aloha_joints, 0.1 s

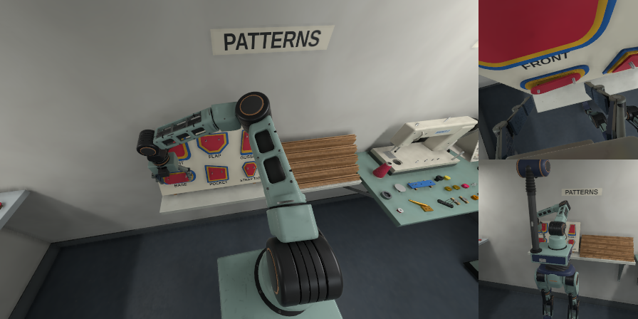R joints 4 70 72 96 -82 71 90, 481 340 145, 18 -1 -98, -1 -100 0, 118. Torso joints 437. Base. Head -10 48. Camera -2 121 771, 66 -12 -74, -18 -98 0
[0.063, 1.218, 1.248, 1.672, -1.423, 1.231, 1.568, 0.85, 0.437, 0.000, 0.000, 0.000, -0.176, 0.837]

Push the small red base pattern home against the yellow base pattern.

[0.063, 1.218, 1.248, 1.672, -1.423, 1.231, 1.568, 0.73, 0.437, 0.000, 0.000, 0.000, -0.176, 0.837]
